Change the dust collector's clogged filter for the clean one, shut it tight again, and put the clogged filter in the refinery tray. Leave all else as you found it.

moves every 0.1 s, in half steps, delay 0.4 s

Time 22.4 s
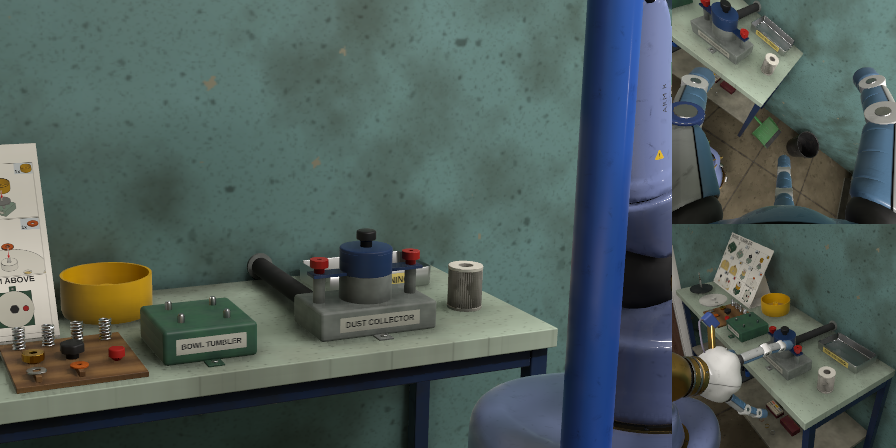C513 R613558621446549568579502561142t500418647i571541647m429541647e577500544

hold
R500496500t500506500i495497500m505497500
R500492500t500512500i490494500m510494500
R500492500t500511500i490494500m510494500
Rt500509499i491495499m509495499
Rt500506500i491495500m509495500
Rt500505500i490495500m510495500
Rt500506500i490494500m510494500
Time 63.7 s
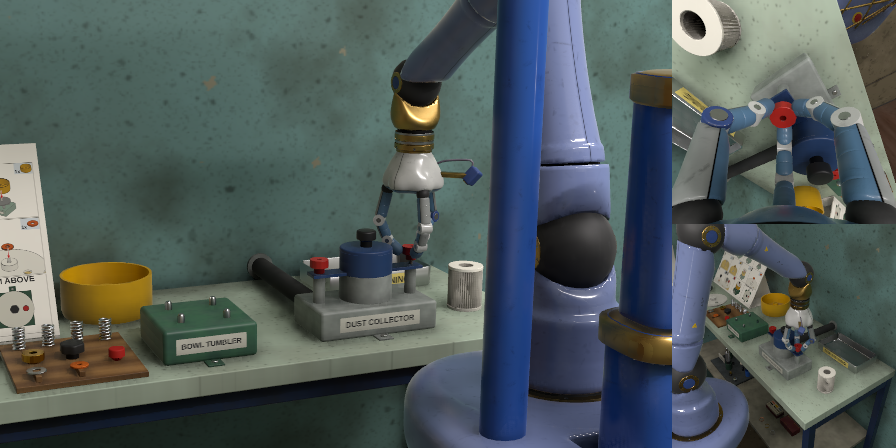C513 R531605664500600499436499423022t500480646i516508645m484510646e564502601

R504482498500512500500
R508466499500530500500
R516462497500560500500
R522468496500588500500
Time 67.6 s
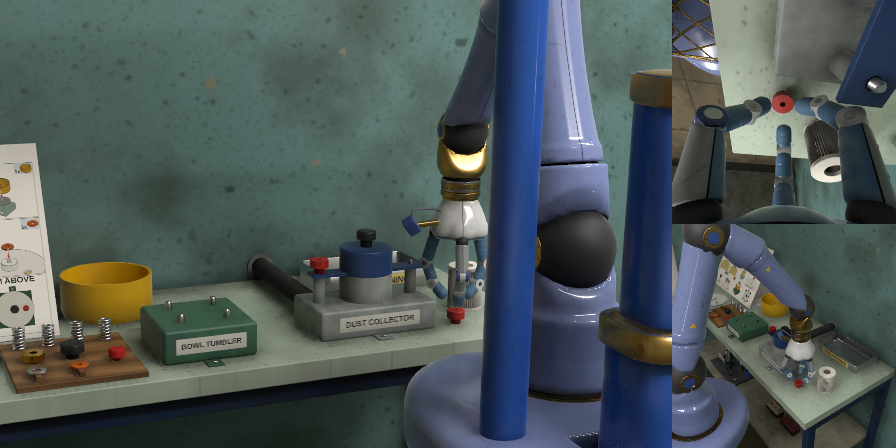C513 R549620661500600500498500600030t500476646i519511646m480511646e565502604

R412424476522598520500
R402438475518606522500
R398454477512612521500
R396468475505614516500
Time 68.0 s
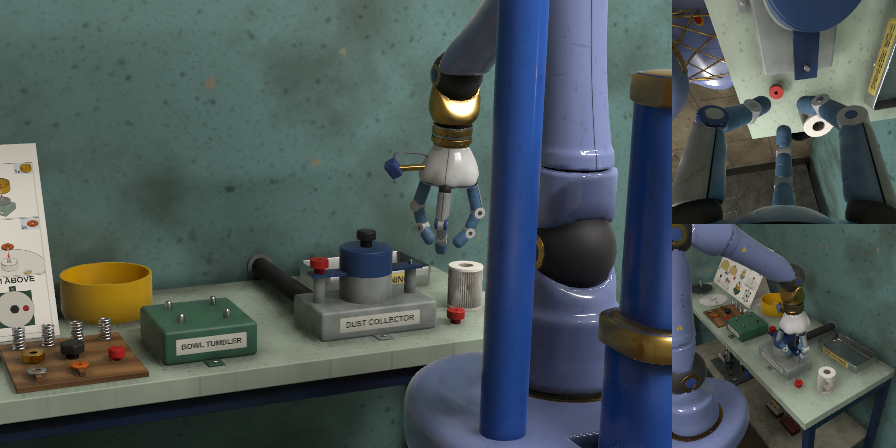C513 R541598659496599512528489595033t500475647i521512646m479512646e570499586

R396484477497612510500
R403498482494604505500
R431510488496578500500
R460516493496548496500
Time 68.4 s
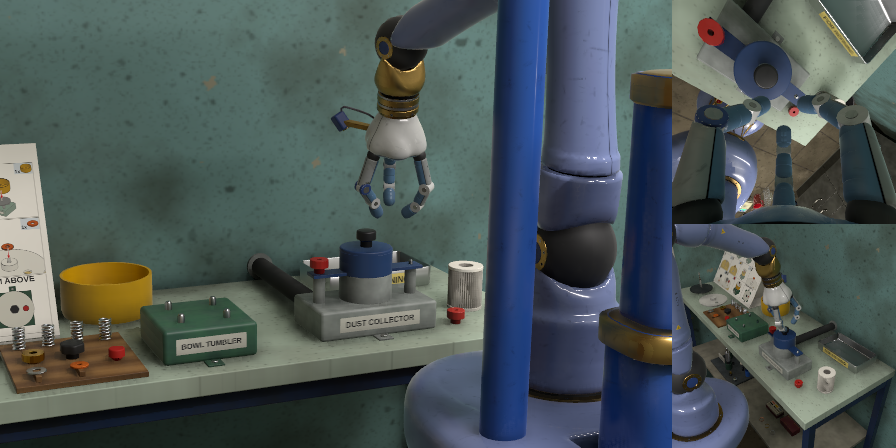C513 R520586654500596527588487545033t500475647i522512646m479512646e571498578

R474518494496532496500
R474520496496528498500e458514518
R474522496496528498500e444514497
R474520494496526496500e434516478
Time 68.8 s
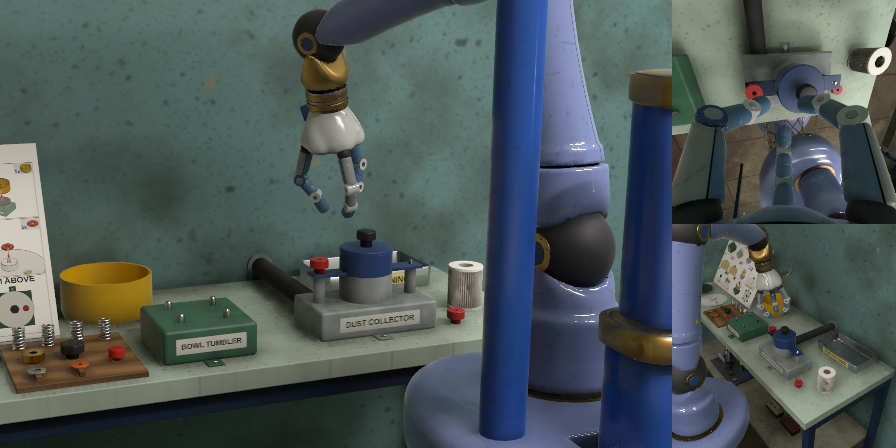C513 R503586651515597520598489482033t500475647i522512646m479512646e560500593

R480530496498520496500e436516476
R486538499500514498500e449516484
R494528499e471510491
R498510500500502500500
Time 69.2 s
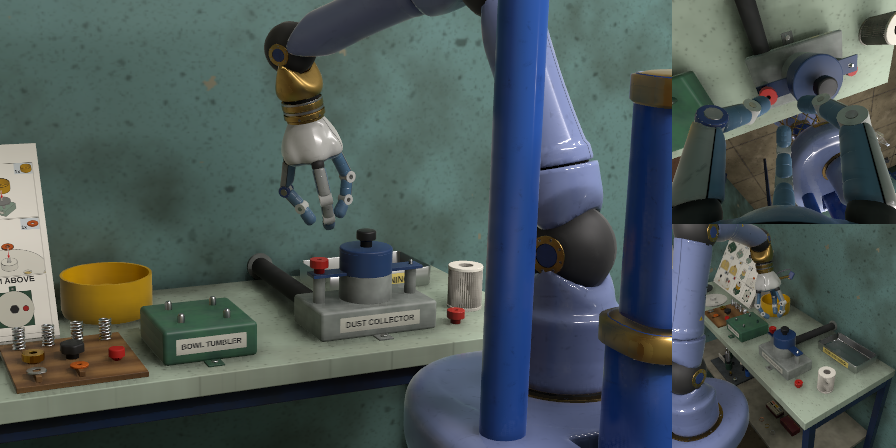C513 R498590650522597513591485461033t500475647i522512646m479512646e550504597

hold
hold
R504524498
R506546499
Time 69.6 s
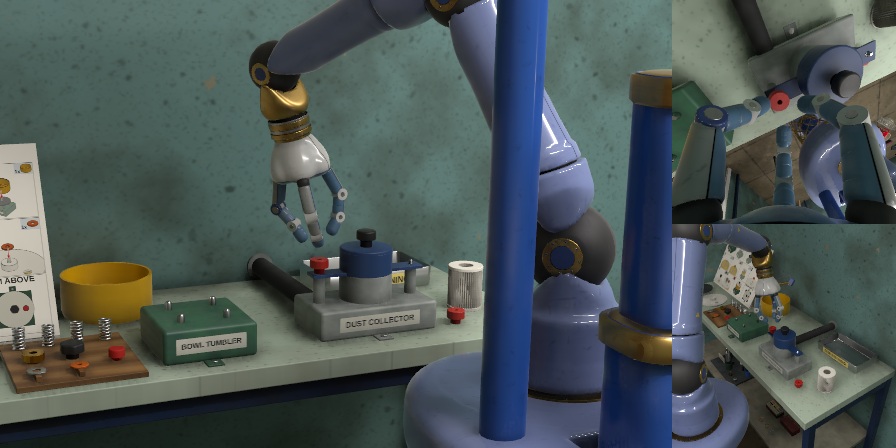C513 R496596649525596510587483454033t500475647i522512646m479512646e540507594

R504548500
R502538500t500503500i498499500m502499500
R500522500t500505500i496498500m504498500
R500506500t500505500i496498500m504498500
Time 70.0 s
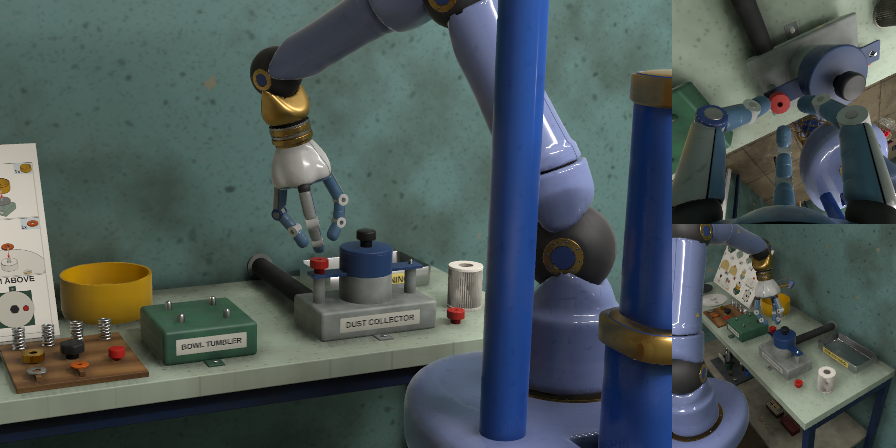C513 R496600649524596510587483454033t500475647i522512646m479512646e539507594

Rt500504500i496498500m504498500
Rt500503499i496499499m503498499
Rt500506497i493496497m507496497
R500500500498492498500t500508496i491495495m509495495
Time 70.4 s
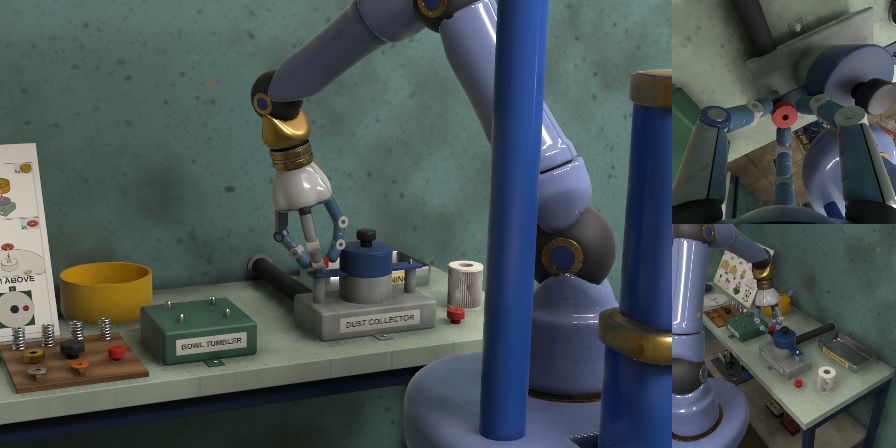C513 R496606649525596510587483454027t500479647i519510646m481511646e536508595

R500500500488452495500
R500498500477410490500
R500498500473388488500i491495496m509495496
R500498500471384487500m510495495
R502498500471384487500t500507497i493494496
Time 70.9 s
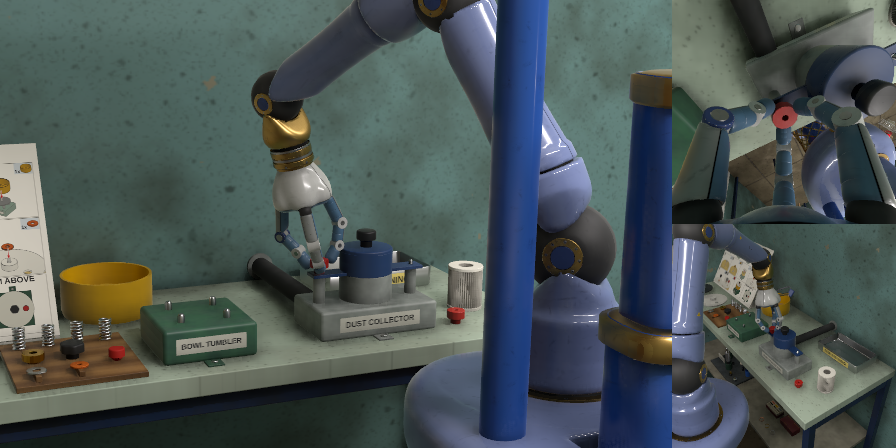C513 R496606649525596511588482456023t500481646i517509646m483509646e536508595

R502498500471384485500
R502498500471384485500
R502498500471384485500
R502498500471384487500
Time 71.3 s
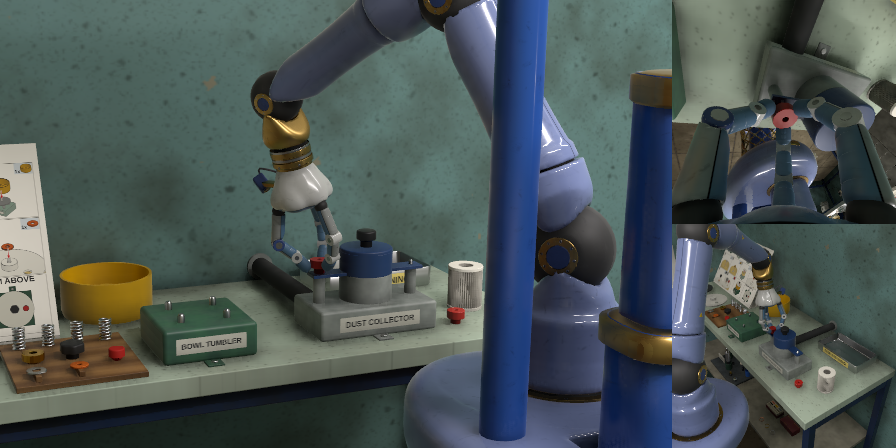C513 R496606649524596510591474531022t500481646i516510646m482509646e538508598

R502498500471384487500i495496498m512496494
R502498500471384485500
R502500500471384485500
R502500500469384485500
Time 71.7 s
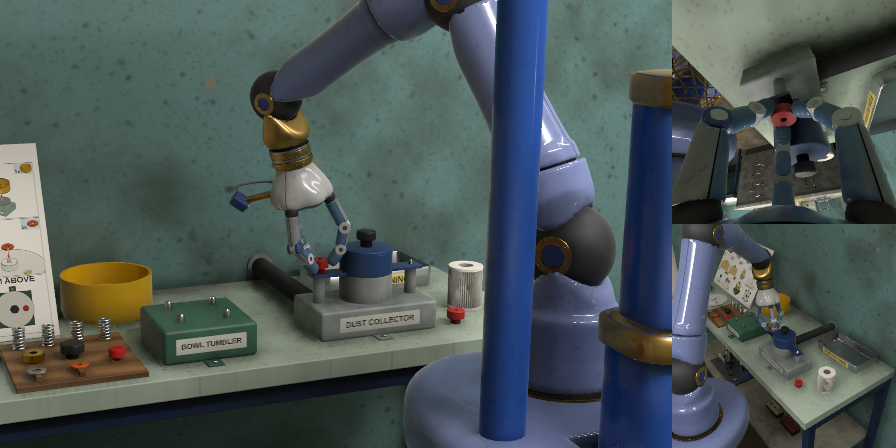C513 R496606649525596511532481593022t500480646i515509644m482509646e540508600

R502500502471382485500
R502500502471384485500
R502500502471384485500
R502500502471384485500t500508496i493498498m509495495
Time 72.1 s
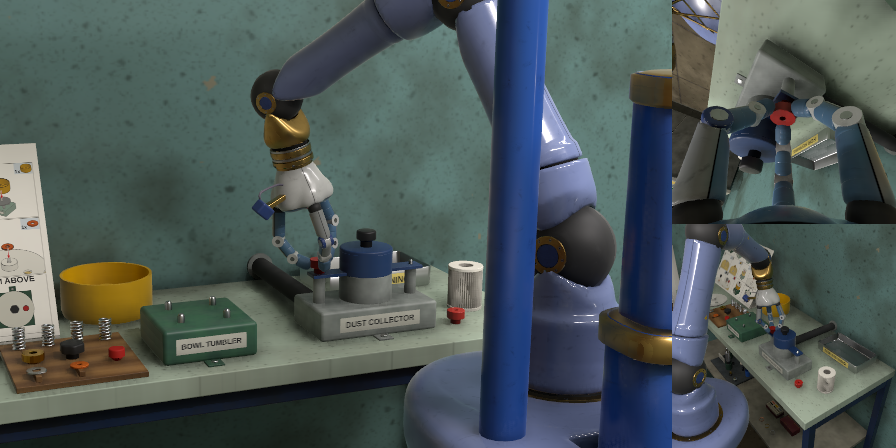C513 R496606649524596511449503586022t500480646i516508644m482509646e543508603

R500500500471384485500
R500502500471384485500m508495497
R500502500471384485500
R502502500471384485500i492496497
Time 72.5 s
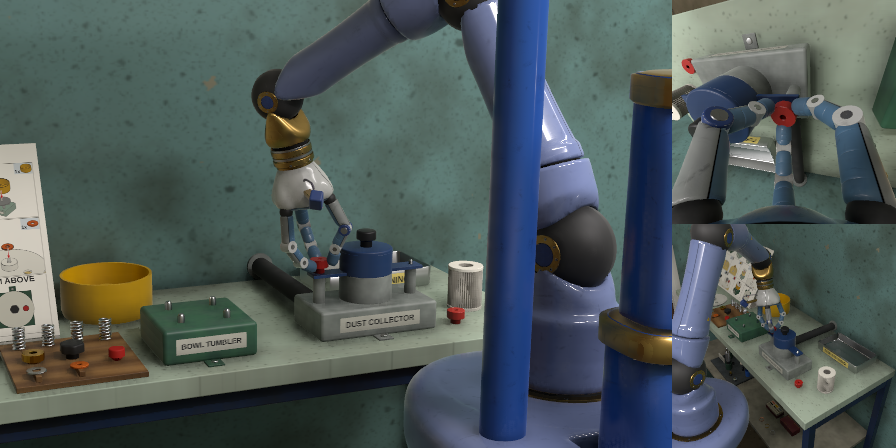C513 R496606649524597510404523514022t500480646i517508645m484509645e545508606

R502502500471384485500
R502502500471384485500
R502504500471384485500
R502504500471382485500
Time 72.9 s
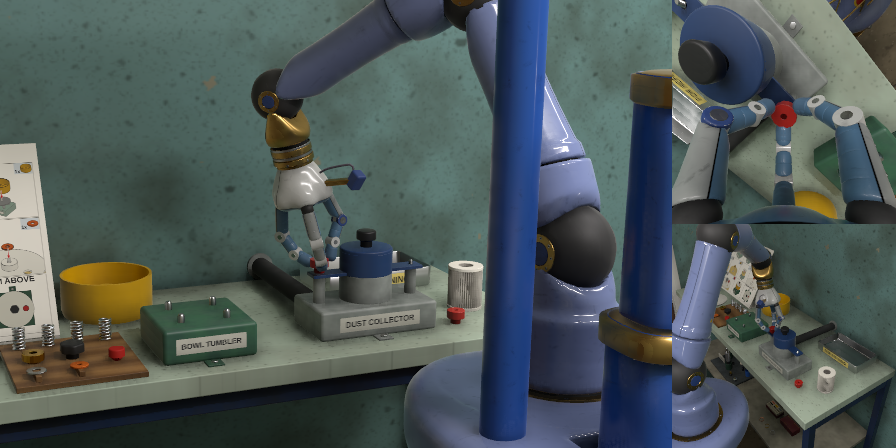C513 R496606649524596510431525432022t500481646i518509646m484509644e546509609

R502504500469384485500i491494495m508497497
R502504500469384485500
R502504500473392486500
R502506500483432490500
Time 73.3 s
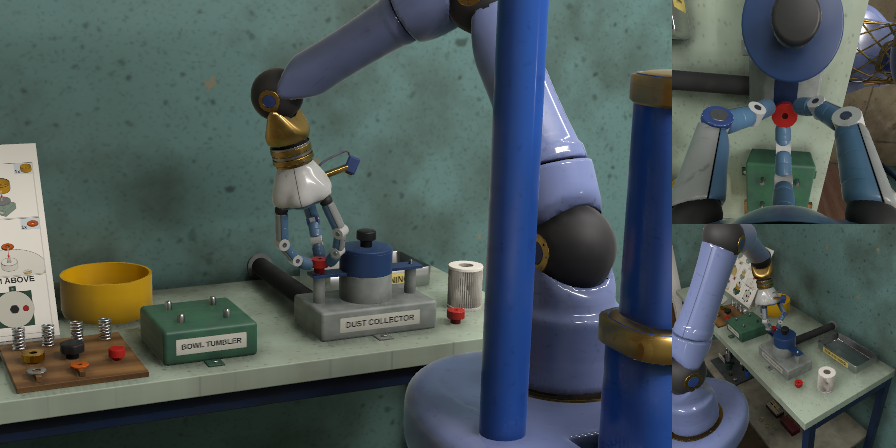C513 R496606649524596511510509401022t500481646i518510646m484508644e549509613

R502506500494474495500
R504504500498496500500t500505498m510496496
hold
hold
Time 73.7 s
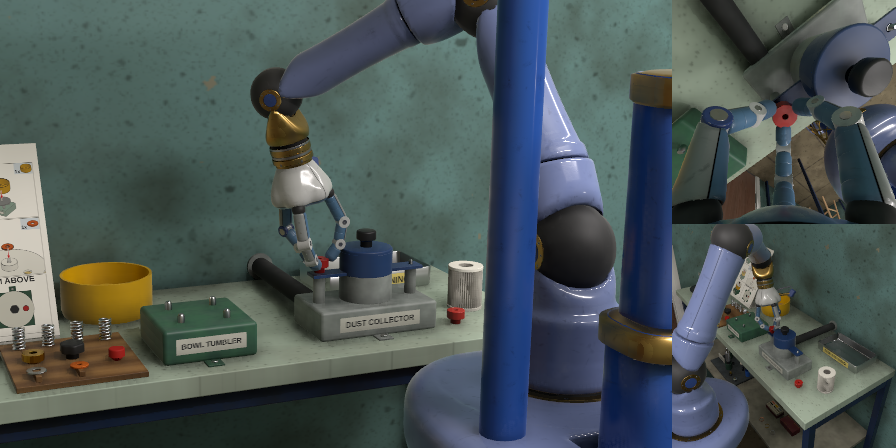C513 R496605649524596511580486442021t500482645i517509646m483509645e551511617

Rt500504499i494497497m508497497
Rt500501499i498499499m503499499
Rt500499500i501500500m499500500
Rt500499500i501501500m499501500
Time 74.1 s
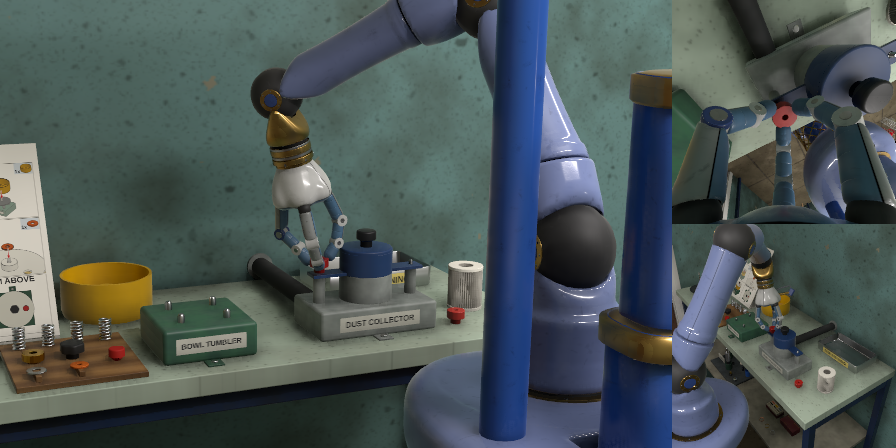C513 R496605649524597510586484452021t500482645i517509645m483509645e551511618

Rt500499500i502501500m499501500
Rt500499500
R500500498502508500500
R498496498514548505500
R498490498523592510500
R498486500529612513500
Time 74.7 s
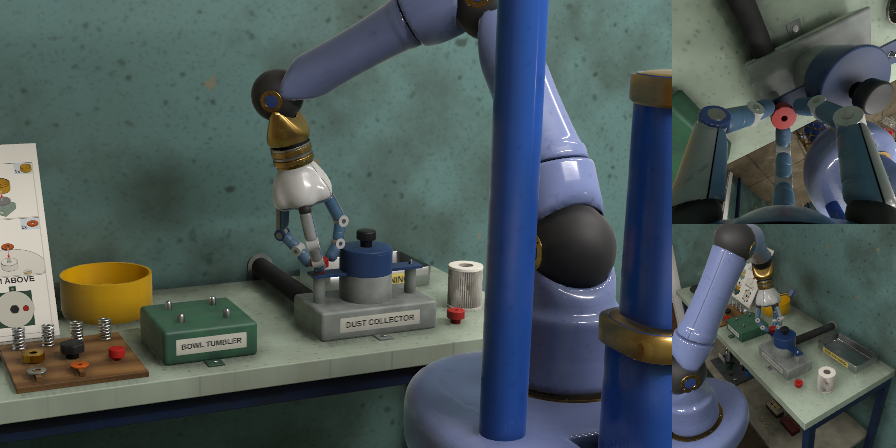C513 R497606649524596510586483452026t500480645i518509645m481510645e551511618

R498486500529616513500
R500492500529616515500i501501500
R500498500529616515500t500498501i502502501m499501501
R500500500529616513500t500497501i502502501
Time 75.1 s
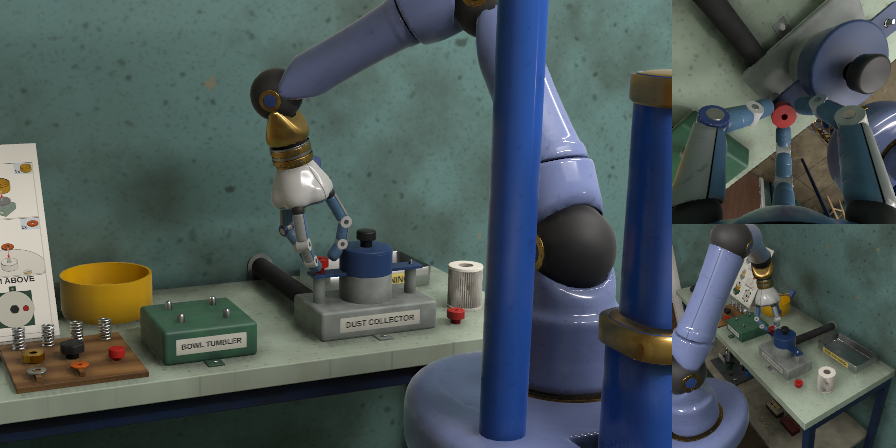C513 R496605649525596510565492424027t500479645i519510645m481511645e550510616

R500498500529616513500t500497501m498502501
R500498500529616513500t500498501
R500500500529616513500i501501500
R500500500529616513500
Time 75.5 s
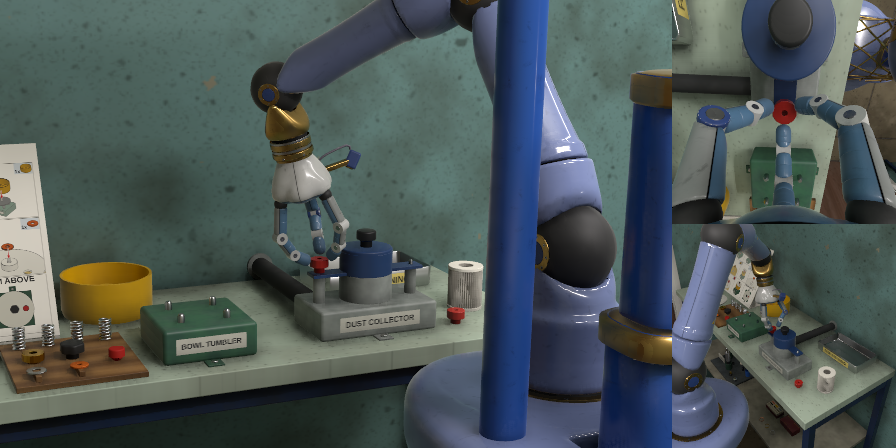C513 R496603649524596510485514402028t500479645i520510646m480511645e548509611

R500500500529616515500t500499500
R500500500529616515500
R500500500529616513500
R500498500529616513500
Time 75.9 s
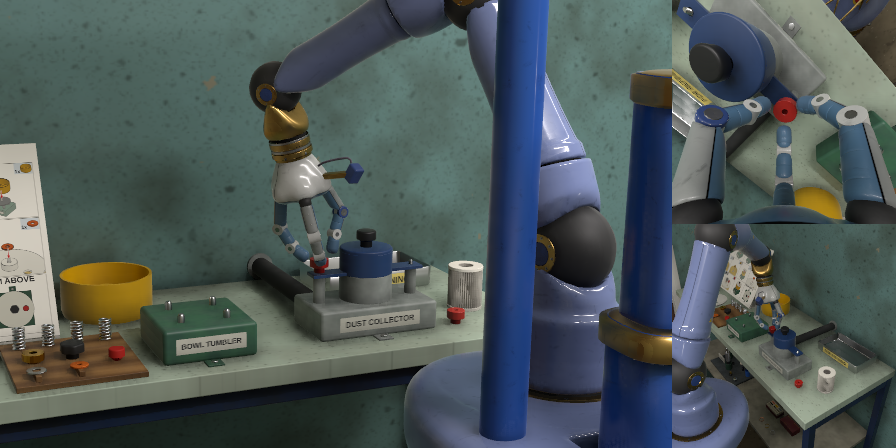C513 R496603649525596510416527453033t500476646i521512646m479512646e546508608

R500498500529616515500
R500500498529616515500
R502500498529616513500
R500500500529616513500
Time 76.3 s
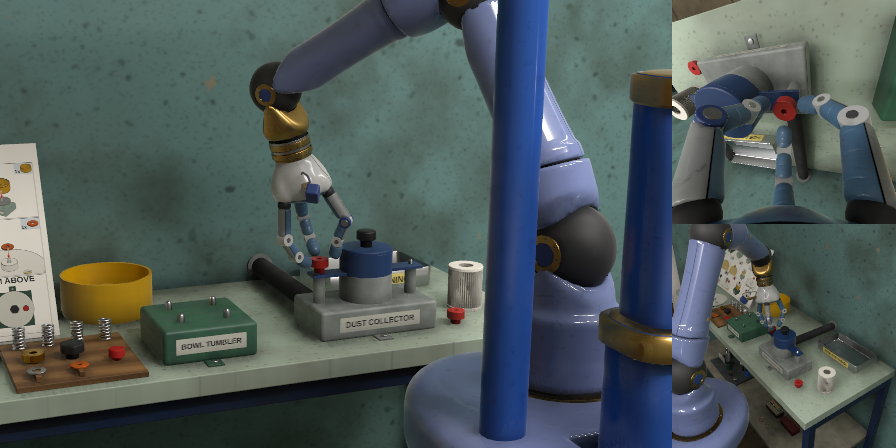C513 R496603649525596510410519539034t500475646i522512646m479512646e544508605

R500500500529616513500
R500500500529616515500
R500500500529616515500
R500500500529616513500
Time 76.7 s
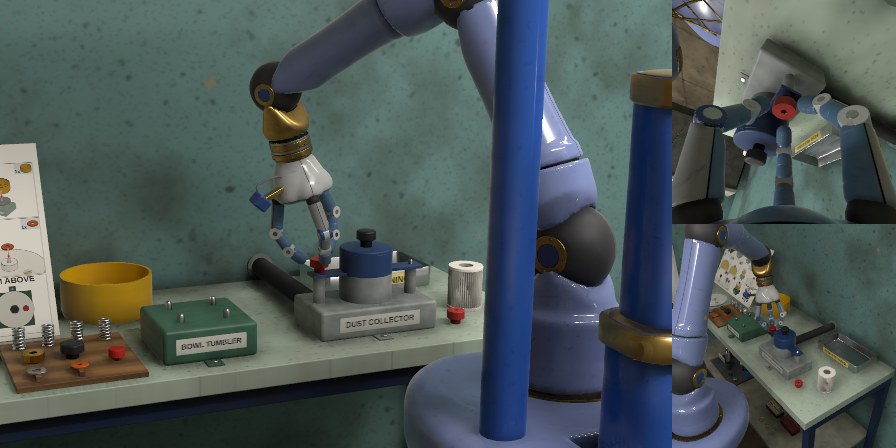C513 R496603649525596510472497596034t500475646i522512646m479512646e542507602

R500500500529616513500
R500502500529616513500
R502506500529616513500
R502512500529614513500
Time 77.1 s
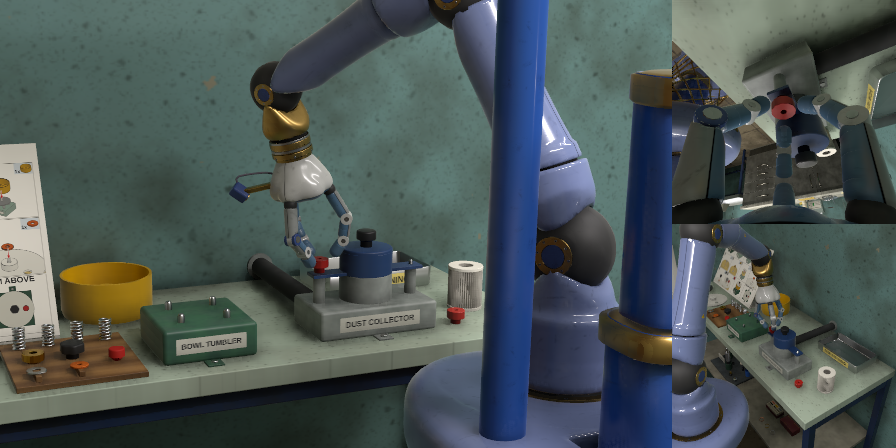C513 R496603649524596510555478581034t500475646i522512646m479512646e541507599

R502514500527608512500t500502500i498499500m502499500
R500508500517568508500t500505500i496498500m504498500
R500502500508524503500e491502491
R500500500502504500500t500505500i496498500m504498500
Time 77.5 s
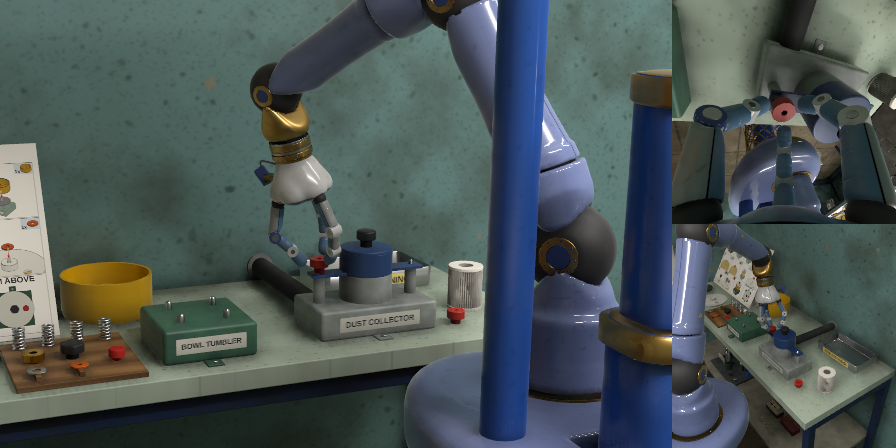C513 R496604649525596510597475505034t500475646i522512646m479512646e538508597

Rt500501500i499499500m501499500
Rt500504498i494497497m505497497
R502500500498492500500t500505497i492496496m507496496
R502500500488452495500
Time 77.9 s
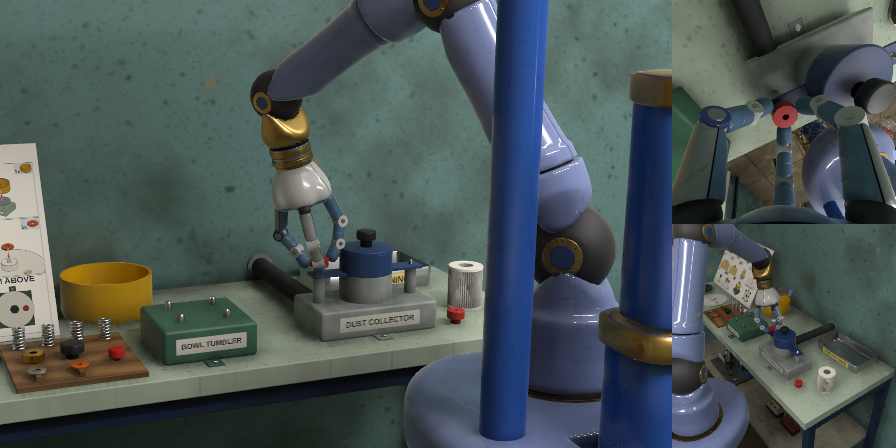C513 R496606649525596511587483453027t500479646i519511646m482511646e536508595

R500500500477408490500t500506498i493496497
R500498500471388487500i493495497m508497497
R500498498471384487500t500507498i492494497m509496497
R502500498471384487500t500507497i492493496m511495495
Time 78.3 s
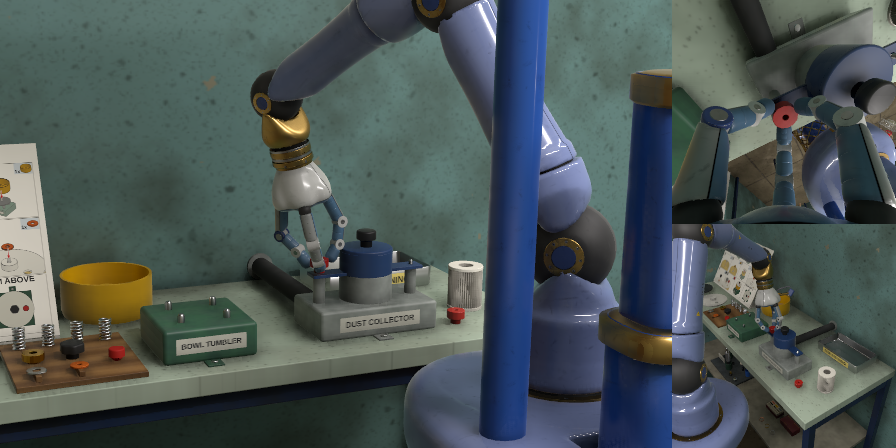C513 R496606649525596511588483455024t500480646i518510646m483510646e536508594

R502500500471384485500t500508497
R502500500471382485500m512495494
R502500500471382487500
R502498500471384487500
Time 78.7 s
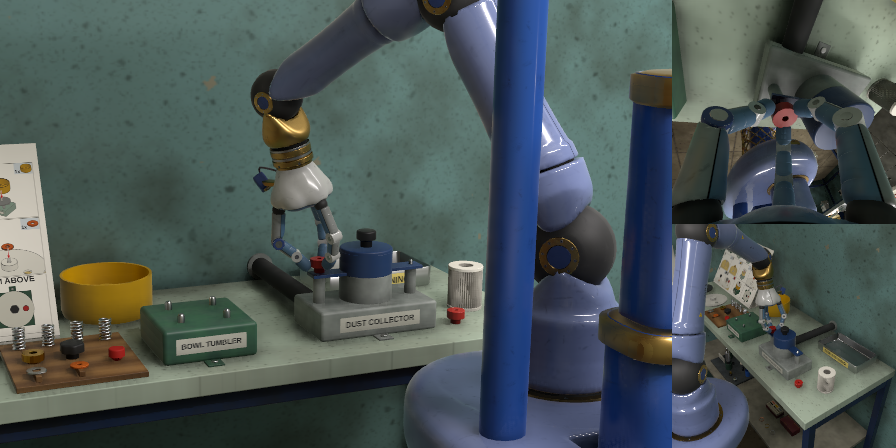C513 R496606649524596510591474531023t500481646i516510646m483510646e538508597

R502498500471384485500
R500498500471384485500i493496498
R502500500471384485500
R502500500471384485500
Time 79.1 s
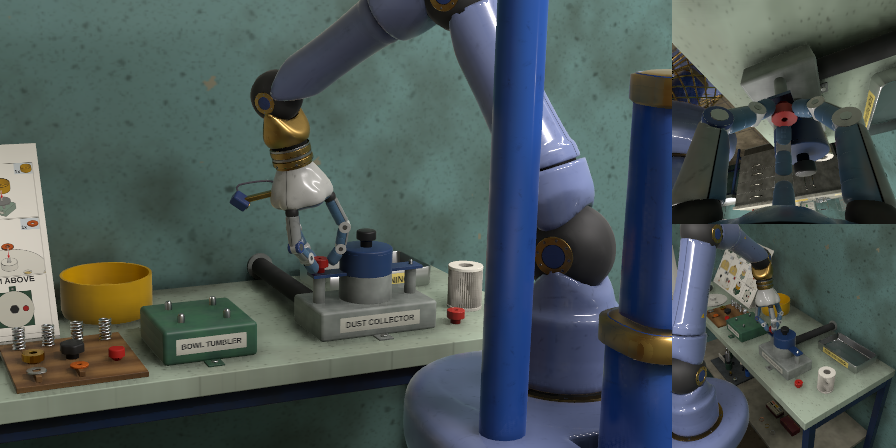C513 R496606649524596511531482593022t500481646i516509645m483510647e540508600

R502500500471384485500
R500500502471384485500
R500500502471384485500
R500500502471384485500
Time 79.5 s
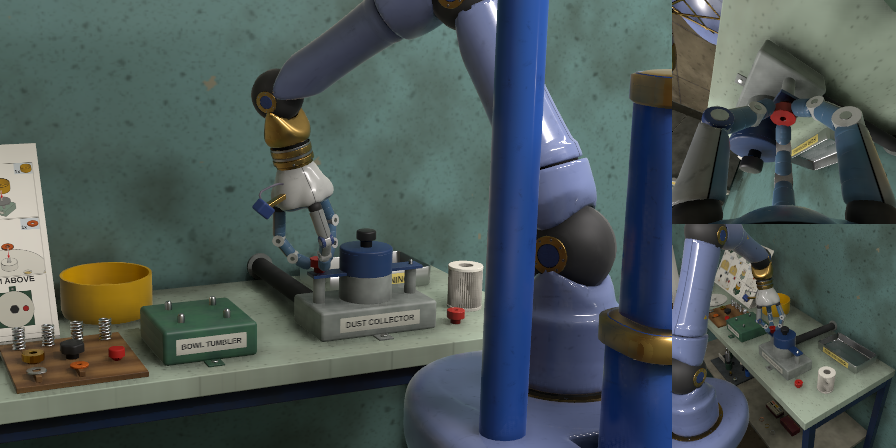C513 R496606649524597511448503586022t500481646i516508645m483509646e542508602

R500500500471384485500i491498497m510496496
R500502500471384485500
R500502500471382485500
R500502500471382485500
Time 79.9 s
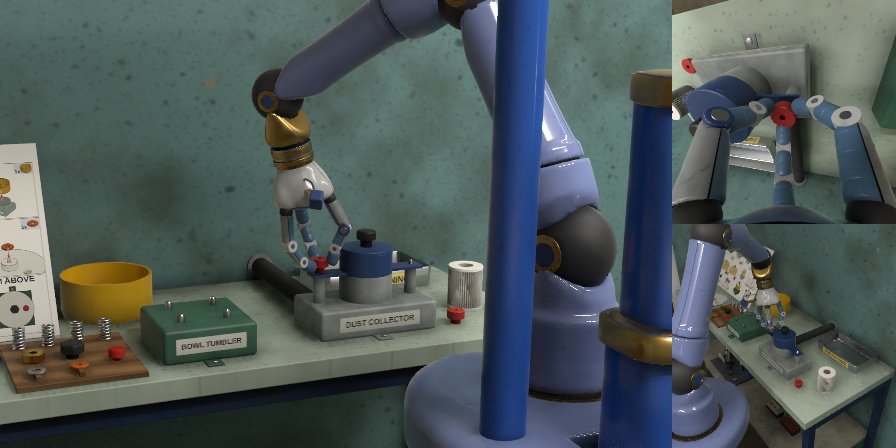C513 R496606649524597510404522514022t500480647i517508645m484509645e544508605

R500502500471384485500
R502502500471384485500i489496495m508496497
R502502500471384485500
R502502500471384485500
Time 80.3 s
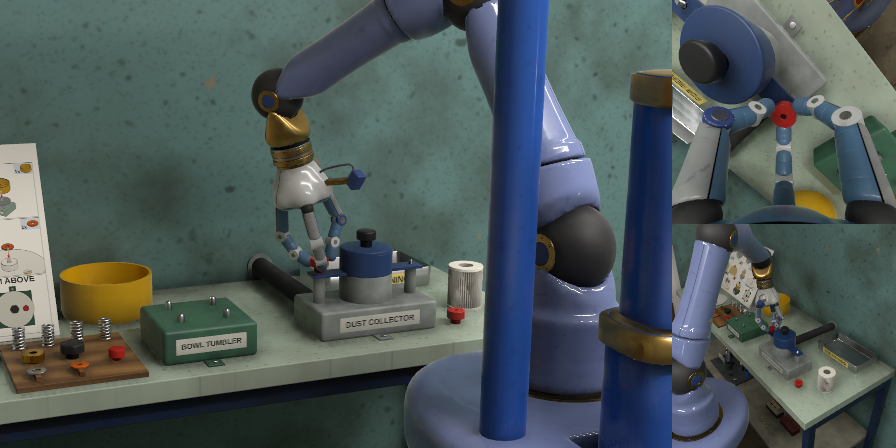C513 R496606649524597510431524432022t500480647i517509646m484509645e546508609

R502504500471384485500
R502504500471384485500
R502504498473392486500
R502504500483432490500
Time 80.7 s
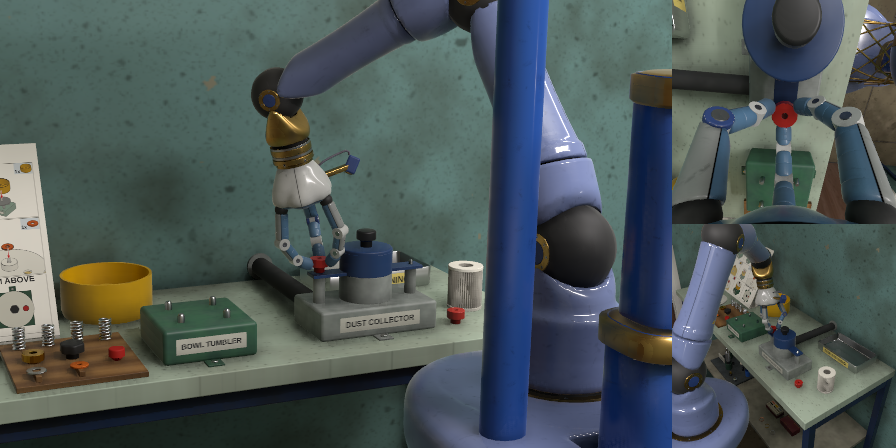C513 R496605649524597510510508401022t500481646i517510647m484509645e548509612

R502504498492474495500i490494495m511496496
hold
hold
Rt500505498i492495496m508497497
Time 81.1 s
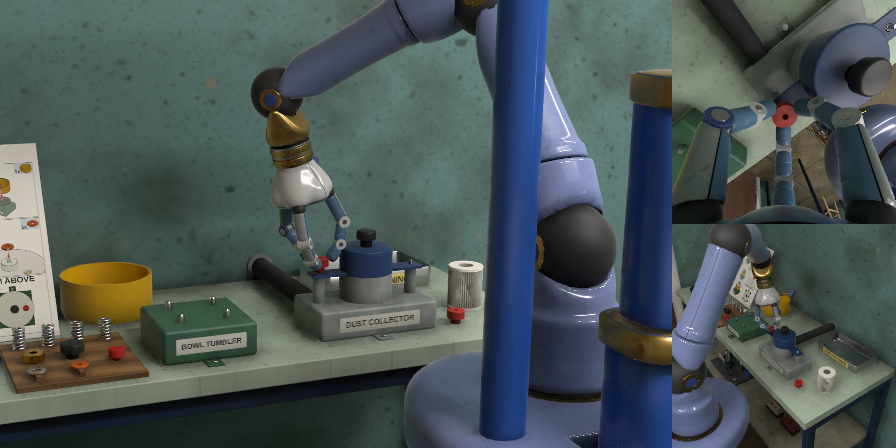C513 R496605649524596511580486442022t500482645i517510646m483509645e551510616

Rt500502499i497499499m503499499
Rt500499500i500501500m499500500
Rt500499500i501501500m499501500
R502504500t500498500i501501500m498501500
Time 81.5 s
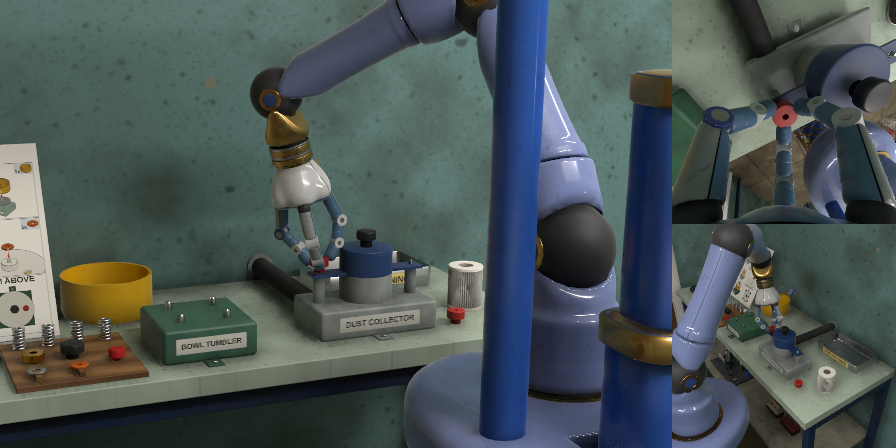C513 R496605649524596510586483453023t500482645i518510647m483510646e551511617

Rt500498500i502501500m498501500
Rt500498500i502501500m498501500
hold
R500498500502508500500
R500494500514548505500i501501500
R500490498523592512500
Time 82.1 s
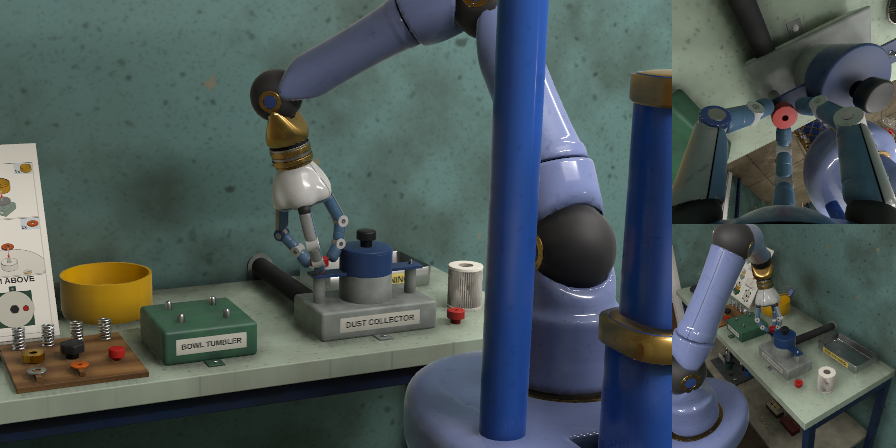C513 R496606649525596510586483452028t500479646i519511647m481511646e551511617

R500486498529612515500i502502500
R498486500529616513500t500499500i501501500
R498492500529616513500t500498501m499501501
R498498500529616515500
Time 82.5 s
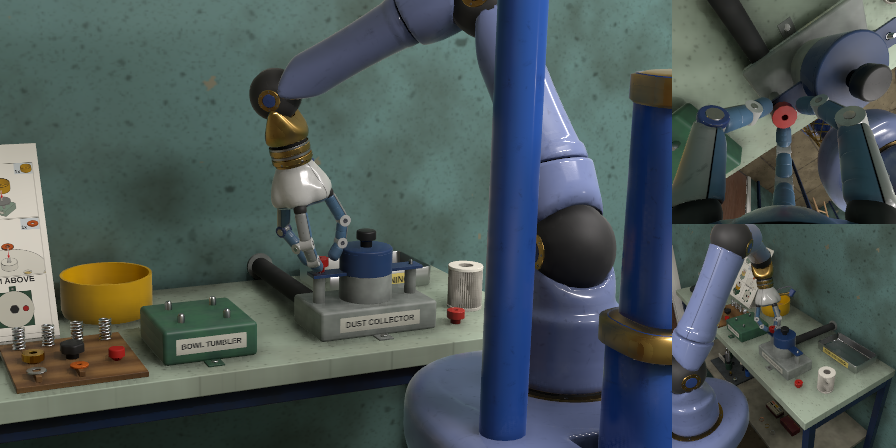C513 R496605649525596511572489432030t500478646i520512647m480511646e550510616

R500500500529616515500t500498501
R500500498529616513500t500499500
R500500498529616513500
R500500500529616513500
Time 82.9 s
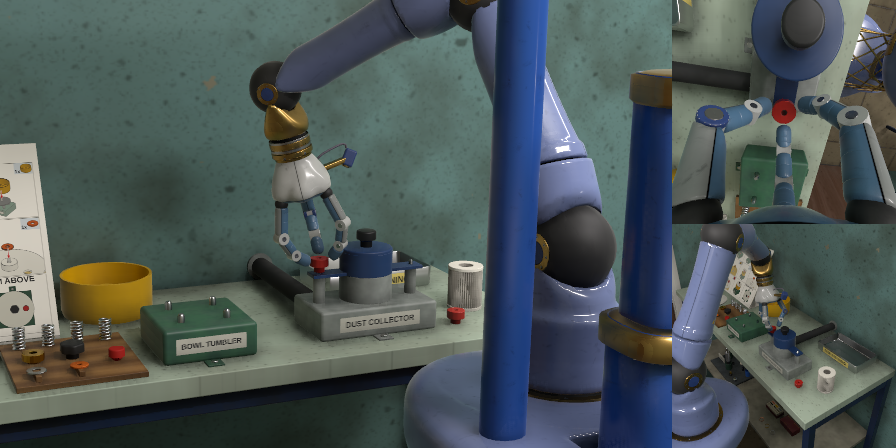C513 R496603649525596511495512401032t500476646i521513647m479512646e548509611

R500500500529616513500
R500498500529616515500
R500498500529616515500
R500500500529614515500
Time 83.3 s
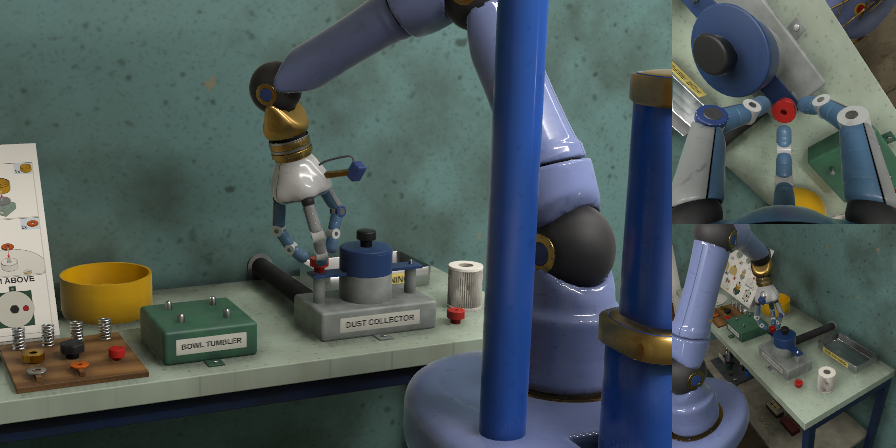C513 R496603649525596511422526444033t500475646i521513647m479512647e546508608

R500500500529614513500
R500500500529616513500
R500500500529616515500
R500500500529616515500
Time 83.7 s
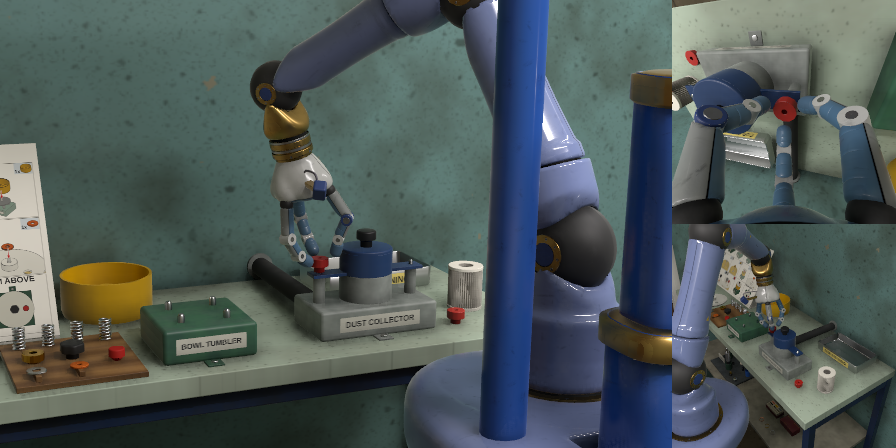C513 R496603649524596511407521529033t500475646i521513647m479512647e545507605

R500498500529616515500
R500500500529616513500
R500500500529616513500
R500500500529616515500
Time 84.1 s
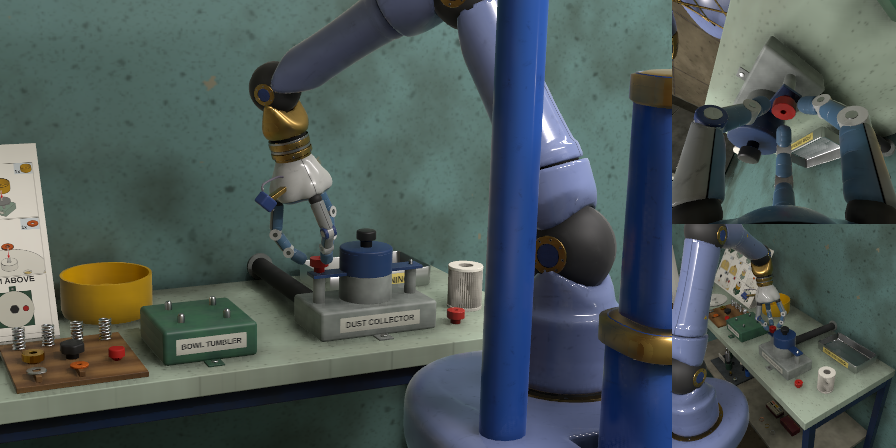C513 R496603649525596511461500592033t500475646i521513647m479512647e543507602

R502500500529616515500
R502500500529616513500
R500502500529616513500
R500506498529616513500
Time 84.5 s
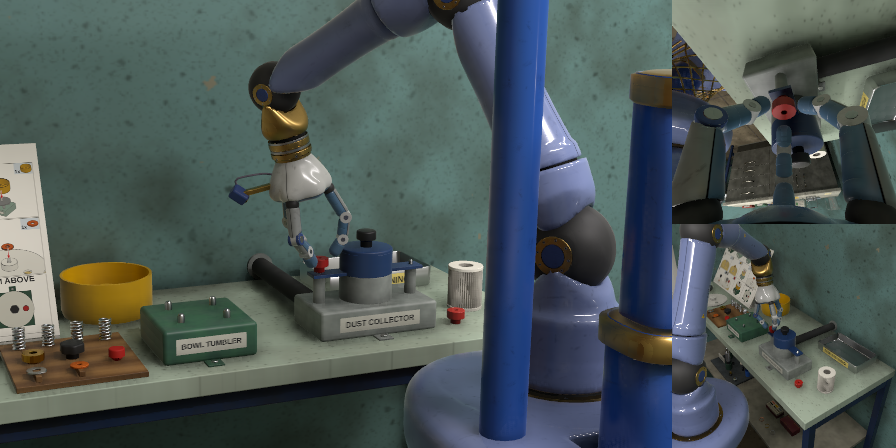C513 R496603649525596511545479587033t500475646i521513647m479512647e541507599

R502512500529616513500
R502514500527608512500t500502500i498498500m503498500
R500510500517568508500t500505500i496497500m505497500
hold
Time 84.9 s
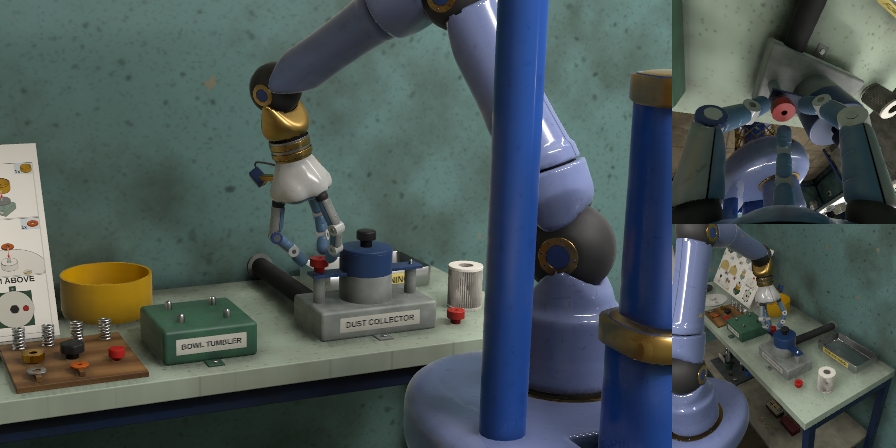C513 R496604649525596510595474516033t500475646i521513647m479512647e539508597

Rt500505500i496498500m503498500
Rt500502499i496498498m503498498
Rt500504497i492496496m508496496
R500500500498492500500t500504497
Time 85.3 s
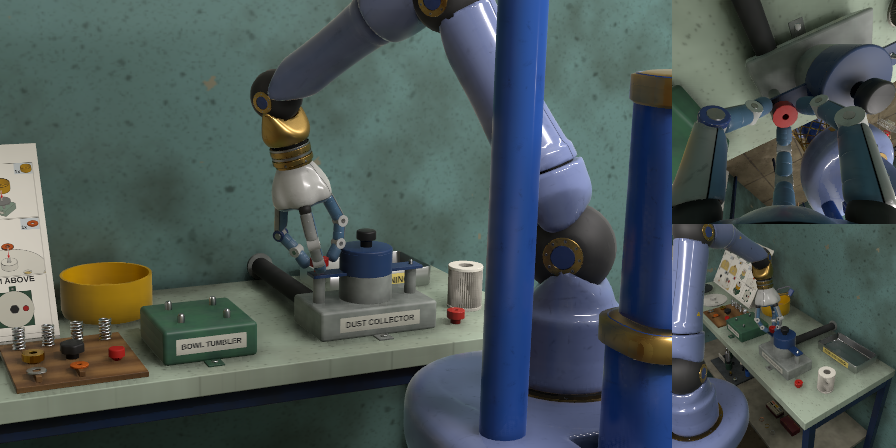C513 R496606649525596510587483453027t500478646i519511647m482510647e536508595

R500498500488452495500
R500498500477410490500
R500498500473388488500t500505499i494495497
R500498500471384487500t500505498i493494496m509496496
R500498500471384487500t500506498i493493496m510496495
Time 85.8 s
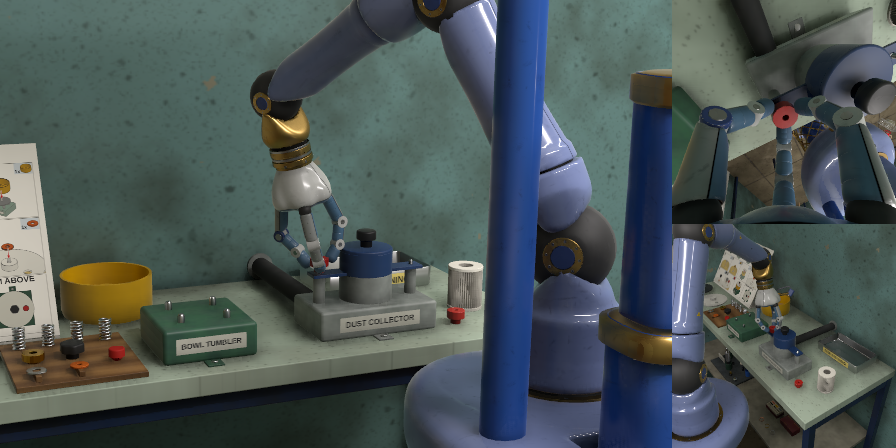C513 R496606649525596510588482456024t500480646i518510646m484509646e536508595

R500498500471384487500i492493496m511495495
R500498500471384487500m511495494
R500498500471384485500i493494497m512495494
R500498500471384485500
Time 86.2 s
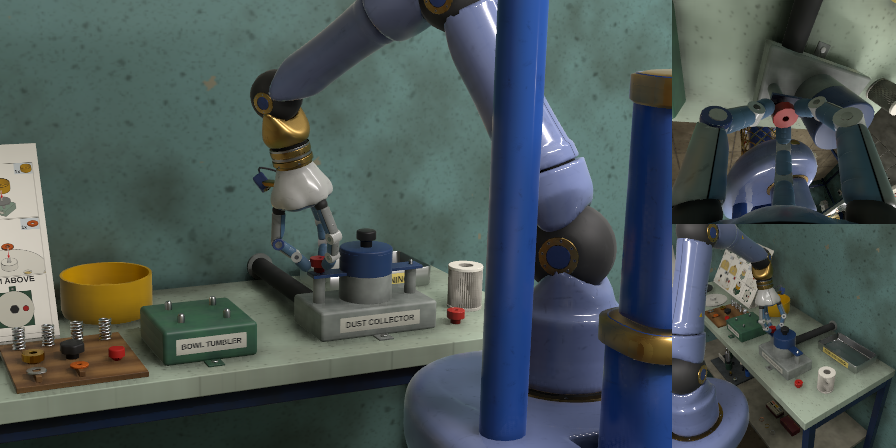C513 R496606649525596511591473531023t500480646i517511646m483509646e538508597

R502498500471384487500
R502498500469384487500
R500498500471384485500
R500500500471384485500
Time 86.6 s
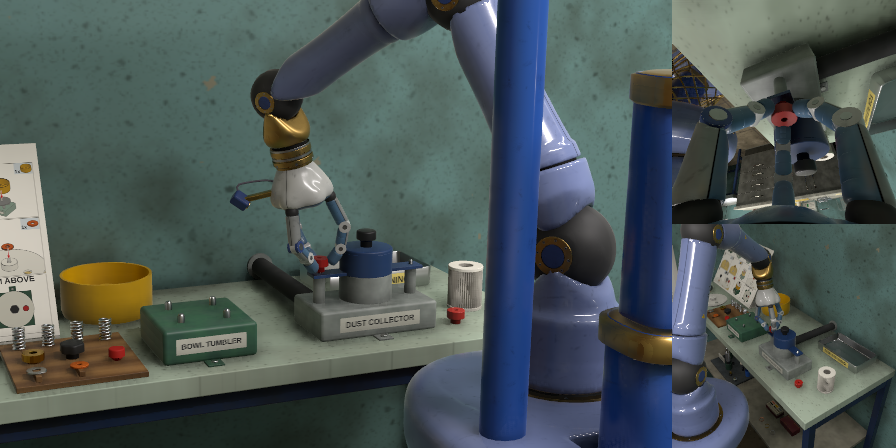C513 R496606649525596511532481593023t500480646i516510645m483509647e540508600

R502500500471384485500t500507497i495496498
R502500500471384485500
R502500500471384485500
R500500500471382485500
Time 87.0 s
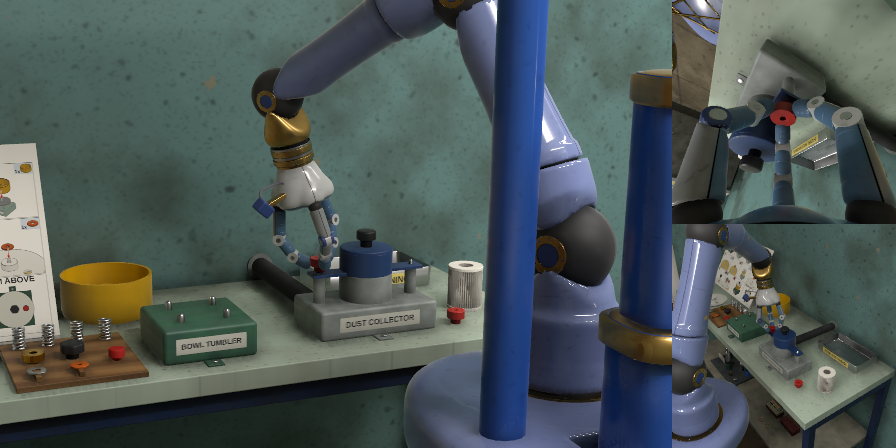C513 R496606649524596511449503586022t500480646i516509645m483508647e543508603

R500500500471382485500
R502502500471384485500m510497496
R502502500471384485500
R502502498471384485500i492495497
